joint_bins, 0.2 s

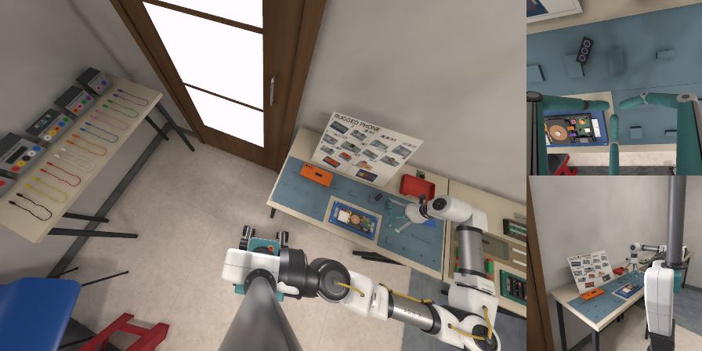R joints 96 105 -92 93 -86 89 -50, 337 -606 37, 0 8 -100, -79 -62 -5, 18, tips 0 -15 168, 14 8 168, -13 8 168. Torso joints 274. Base. Camera 118 -3 949, 36 6 -93, 15 -99 -1

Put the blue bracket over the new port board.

127 118 129 88 130 132 60 27 128 128 128 128 128 128 128 128 128 128 128 128 128
